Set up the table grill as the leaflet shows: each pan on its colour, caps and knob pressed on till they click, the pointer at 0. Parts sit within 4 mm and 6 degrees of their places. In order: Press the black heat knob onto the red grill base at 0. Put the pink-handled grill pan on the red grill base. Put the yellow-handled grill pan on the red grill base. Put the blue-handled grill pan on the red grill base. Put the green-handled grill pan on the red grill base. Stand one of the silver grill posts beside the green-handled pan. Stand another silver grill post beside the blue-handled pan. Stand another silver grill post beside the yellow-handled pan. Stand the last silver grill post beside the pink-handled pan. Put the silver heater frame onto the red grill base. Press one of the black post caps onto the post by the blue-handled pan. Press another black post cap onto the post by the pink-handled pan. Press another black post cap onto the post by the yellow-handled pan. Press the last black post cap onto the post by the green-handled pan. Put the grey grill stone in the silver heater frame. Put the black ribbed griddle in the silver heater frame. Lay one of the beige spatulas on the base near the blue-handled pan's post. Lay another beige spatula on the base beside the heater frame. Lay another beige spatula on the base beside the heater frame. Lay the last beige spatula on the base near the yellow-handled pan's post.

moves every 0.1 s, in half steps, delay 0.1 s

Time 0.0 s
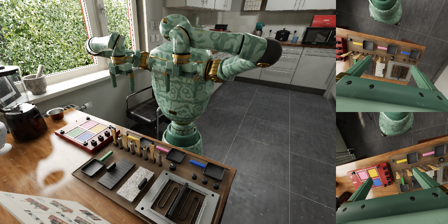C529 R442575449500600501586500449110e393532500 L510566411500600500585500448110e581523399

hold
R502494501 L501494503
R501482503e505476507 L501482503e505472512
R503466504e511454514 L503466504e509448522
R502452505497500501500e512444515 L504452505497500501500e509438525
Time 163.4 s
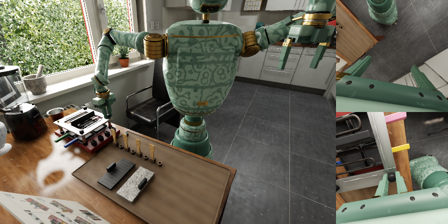C529 R413620454501600500549500587020e416520510 L609535395499600500599501510110e660489446

hold
R500498500500500500514
hold
hold
hold
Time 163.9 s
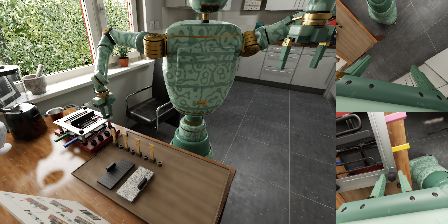C529 R413619453501600500549500587034e416520510 L609535395499600500599501510110e660489446

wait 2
R502482501
R505466498
R516460495500504500500
R529466488500508500503e504486502
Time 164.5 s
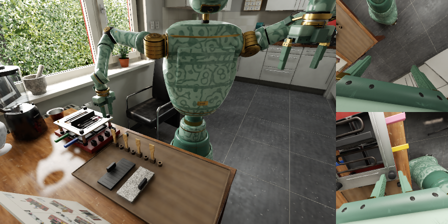C529 R414616453501600500549500587034e417517511 L609535395499600500599501510110e660489446

R541488483500512500500e494502490
R550514477500514500500e482516475
R561546473500518500500e468534454
R568570470500520500500e460554439
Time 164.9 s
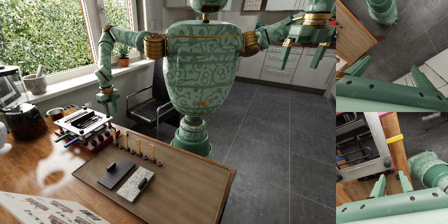C529 R422613450500600500556500583037e416517509 L609535395499600500599501510110e660489446

R565576471500518500500e457552417
R557568473500516500500e458530395
R543552482500512500500e467512402
R528532490500508500500e482506425
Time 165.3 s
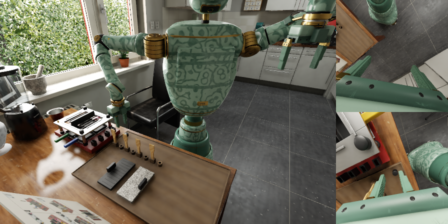C529 R435628444500600500567500575037e407527491 L609535395499600500599501510110e660489446

R515514497
hold
R500500500
hold
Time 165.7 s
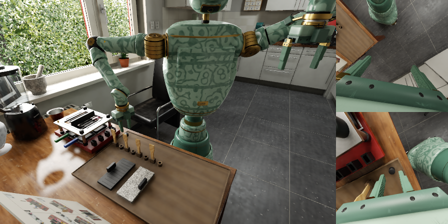C529 R439633443500600500569500572037e405527481 L609535395499600500599501510110e660489446

hold
hold
hold
R502508501
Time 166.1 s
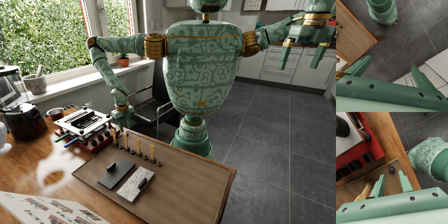C529 R439633442500600500569500572037e405527481 L609535395499600500599501510110e660489446

R502518501e496502473
R501530498e494506454
R500538500500502500500e494506447
R500532500e497508453
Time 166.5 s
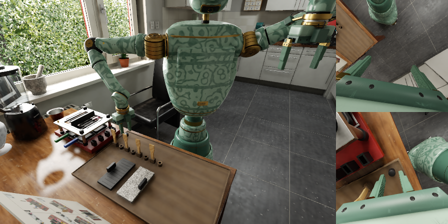C529 R439638442500600500569500572037e404528476 L609535395499600500599501510110e660489446

R500524500e500506466
Re500502482
R500502500
hold
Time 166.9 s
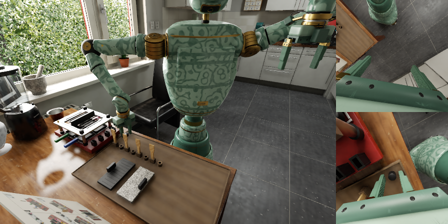C529 R439642442500600500570500571037e403530468 L609535395499600500599501510110e660489446

hold
R500500500498500499463
hold
hold
hold
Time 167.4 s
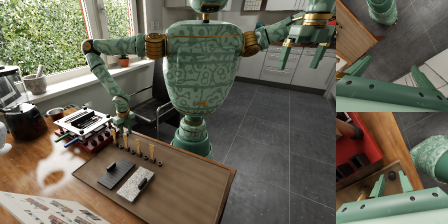C529 R439642442501600500570500571037e403530468 L609536395499600500599501510110e660489446

hold
hold
hold
hold
R497484501
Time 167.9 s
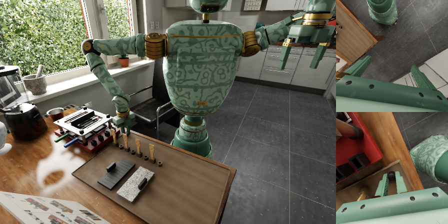C529 R439642442501600500570500571019e403530468 L609535395499600500599501510110e660489446

R492466503e502474530
R476444503e504452545
R456426502e510436568
R437408499e520426583
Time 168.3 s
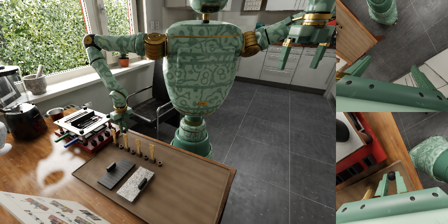C529 R436634443501600500570500571019e404524474 L609536395499600500599501510110e660489446

R426402500e528424580
R423412501e530434563
R418428498e528450546
R404448498e520470531
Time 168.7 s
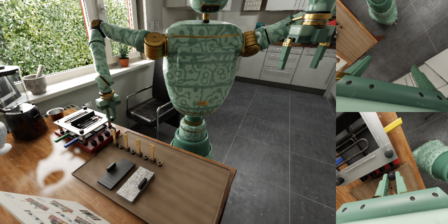C529 R420615442500600500570500572019e409509491 L609535395499600500599501510110e660489446

R388466498501500498500e510488516
R377478499e500504504
R373482497e495516497
R373486497e489526490
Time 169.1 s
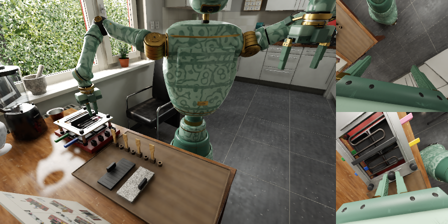C529 R396608442502600500570499572019e411506495 L609535395499600500599501510110e660489446

R372492499e484532478
R369500500e478542464
R372506499e477550454
R384510498e479554449
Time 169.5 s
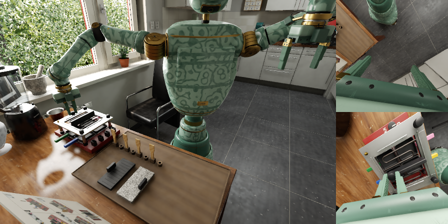C529 R369607441502600500570499572019e408513490 L609535395499600500599501510110e660489446

R399514499e483550442
R428516499e487538446
R455516499e493528461
R479510501
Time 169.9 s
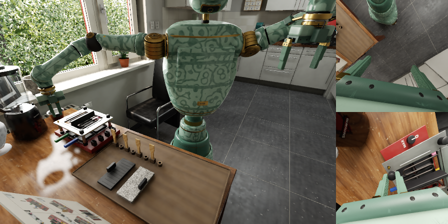C529 R351610441502600499570499572019e404523479 L608535395499600500599501510110e660489446

R493504501
hold
hold
hold
hold
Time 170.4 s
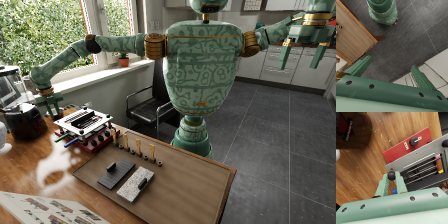C529 R349611441501600500570499572019e404525476 L609535395499600500599501510110e660489446

hold
R500502500
R500506500
R500510500
R499510502
R499510502
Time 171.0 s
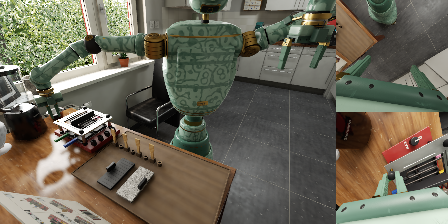C529 R349612441501600500570499572019e404526475 L609535395499600500599501510110e660489446

R500510500
R500510500
R500510500
R501512503
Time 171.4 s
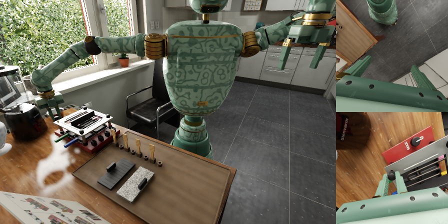C529 R349615441501600500570499572019e404527474 L609535395499600500599501510110e660489446

R501512503
R500510500
R500510500
R500510500
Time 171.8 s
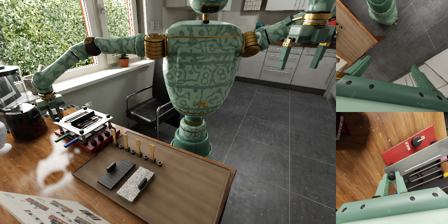C529 R349617441501600500570499572019e404528473 L609535395499600500599501510110e660489446

R500510500
R499512502
R499516502
R498502499
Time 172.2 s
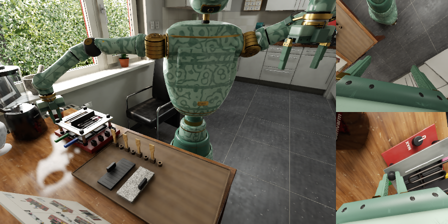C529 R349618441501600500570500571019e403528471 L609536395499600500599501510110e660489446

R500500500
hold
R501500503
hold
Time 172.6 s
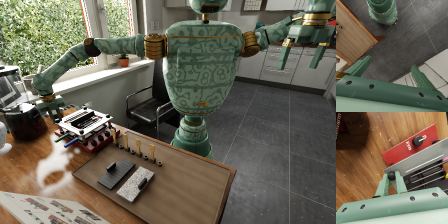C529 R349619441501600500570499572019e403528472 L608535395499600500599501510110e660489446

hold
R499500502500500500514
R501500503
hold
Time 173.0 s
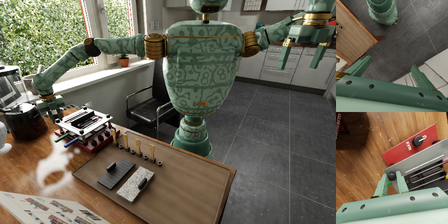C529 R349619441501600500570500572034e404528472 L609535395499600500599501510110e660489446

hold
hold
R503484499
R505470498500502500500
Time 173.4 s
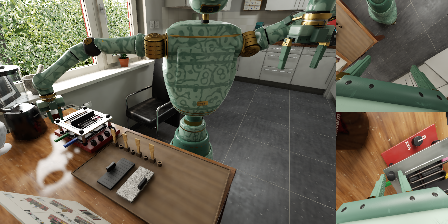C529 R349618441501600500570500572033e404528472 L609535395499600500599501510110e660489446

R515464492500506500500
R530468482500508500497
R552476464500514500500
R575486451499522497500
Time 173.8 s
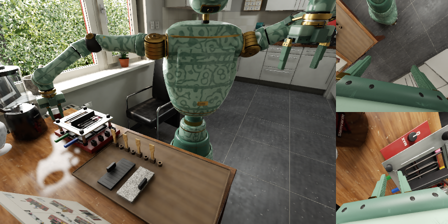C529 R353611438500600500573500568030e404524477 L609535395500600500599501510110e660489446

R592496440499528497500
R602502433500532500500
R607506429500532500500
R607508427499532497500
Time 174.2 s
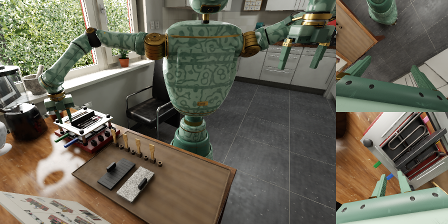C529 R373611425500600500586500551030e405518479 L609535395500600500599500510110e660489446

R606510431499532497500e496506469
R606510431501532498500e495516461
R606512431500532500500e495524457
R606514431500532500500
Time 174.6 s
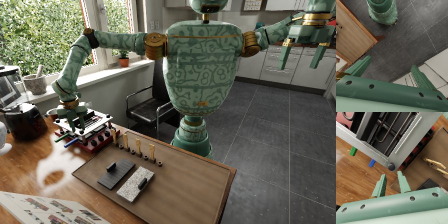C529 R396613410500600500595500530030e404518472 L609535395500600500599500510110e660489446

R606514431498532499500
R606514431499532497500
R606516431501532498500
R604516430500532500500
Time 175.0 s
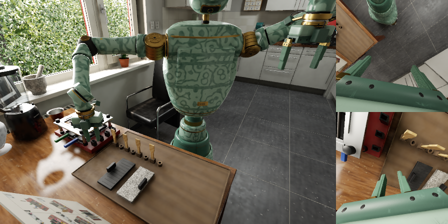C529 R418616396501600500600499507030e404526460 L609535395500600500599500510110e660489446

R604514430500532500500
R606514431498534499500
R606518431498534499500e537544411
R606520431500532500500e547544409
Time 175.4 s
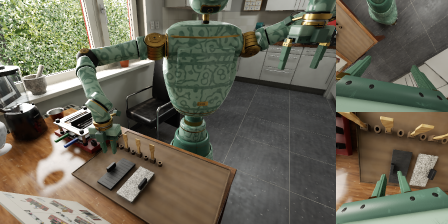C529 R441620381501600500599499483030e408537443 L609535395500600500599500510110e660489446

R604524430500530500500e559546409
R601532435500530500500
R591530441498528499500
R578526450498524499500
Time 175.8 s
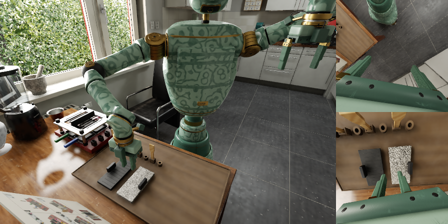C529 R462626366500600501592500462030e420546423 L609535395500600500599501510110e660489446

R557520464497518501500
R536512478497512501500
R516506490
hold
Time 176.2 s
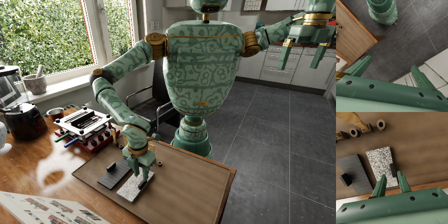C529 R473629359500600500587500451030e430552414 L609536395499600500599501510110e660489446

hold
hold
hold
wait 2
R500510500
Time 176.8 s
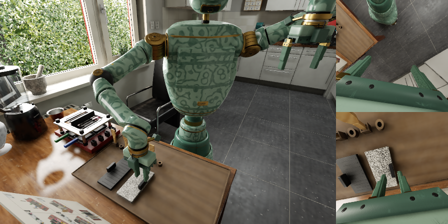C529 R473630359500600499587500451030e431552414 L609536395499600500599501510110e660489446

R500522500
R500536500
R500546500
R500542500
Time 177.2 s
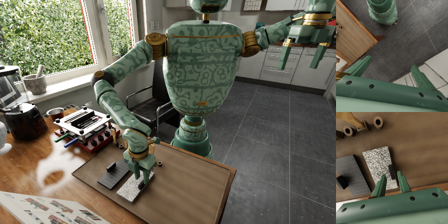C529 R473634359500600500587500451030e432554413 L609536395499600500599501510110e660489446

R499528502500500500500
R500514500
R502504501
hold
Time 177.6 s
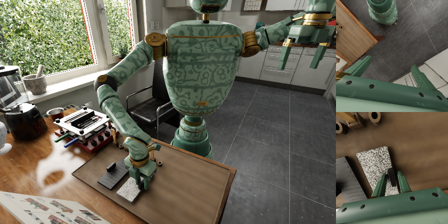C529 R473641359500600500587500451030e434557413 L609535395499600500599501510110e660489446

R499498502500500500469
hold
hold
hold
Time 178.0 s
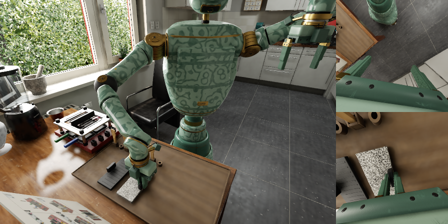C529 R473641359500600500587500451011e434557413 L609536395499600500599501510110e660489446

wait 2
R499482502
R495464504
R485446515
R474434529
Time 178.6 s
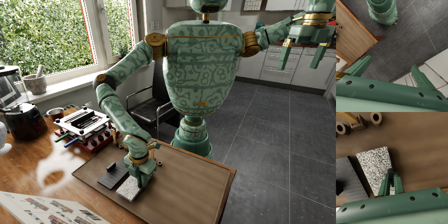C529 R473638359501600500587499451011e433556414 L609536395499600500599501510110e660489446

R454424550
R436422566
R426420577
R426422579
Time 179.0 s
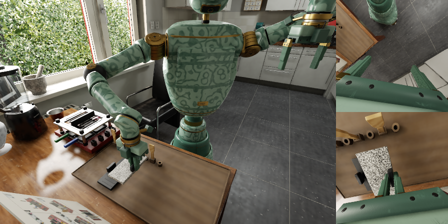C529 R464623369500600499587499451011e420546423 L609536395499600500599501510110e660489446

R429432576
R429446576
R421464583
R415482591
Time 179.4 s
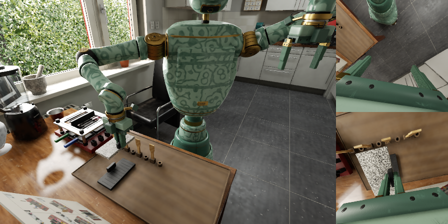C529 R449609385500600499587499451011e408535442 L609536395499600500599501510110e660489446

R409492597
R406494600e490442614
R406492598e501450611
R407492596
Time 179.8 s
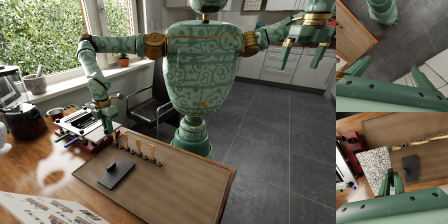C529 R430607404501600499587499451011e404522466 L608536395499600500599501510110e660489446

R406494598502502501500
R409494597e523464586
R417496590e524474575
R428498578e522486561
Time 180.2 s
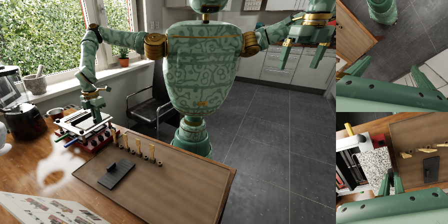C529 R410606425501600499587499451011e407513487 L609535395499600500599501510110e660489446

R446504557
R465508536
R485506517
hold
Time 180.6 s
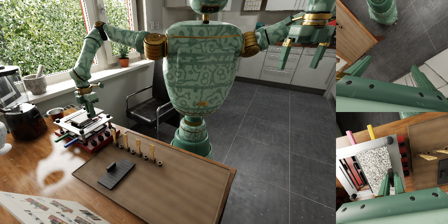C529 R399608437501600499587499451011e410512496 L609535395499600500599501510110e660489446

hold
hold
hold
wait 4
R500500500
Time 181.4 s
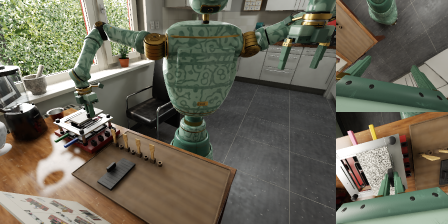C529 R398608438501600500587499451011e410512496 L609535395499600500599501510110e660489446

R500506500
R500508500
R500508500
R500508500
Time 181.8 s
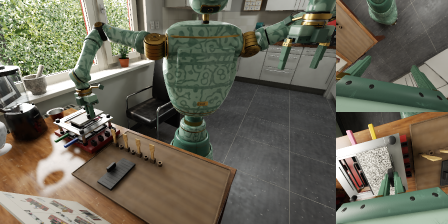C529 R398610438501600500587499451011e410512495 L608535395499600500599501510110e660489446

R501508503
R501508503
R502508501
R500508500
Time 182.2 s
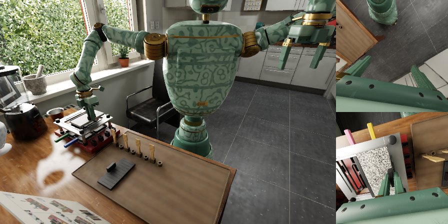C529 R398612438501600500587499451011e409513494 L609535395499600500599501510110e660489446

R500508500
R500508500
R500508500
R500508500
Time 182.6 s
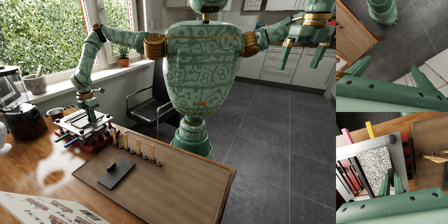C529 R398615438501600500587499451011e409514493 L609535395499600500599501510110e660489446

R502508501
R501508503
R499508502e498510499
R500496500
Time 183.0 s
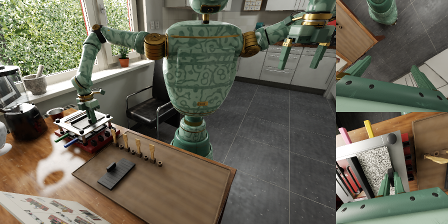C529 R398617438500600500587500451011e408515492 L609535395499600500599501510110e660489446

hold
hold
hold
hold
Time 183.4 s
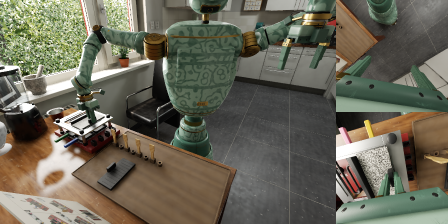C529 R398617437501600500587499451011e408515492 L608535395499600500599501510110e660489446

hold
R499500502500500500513
hold
hold
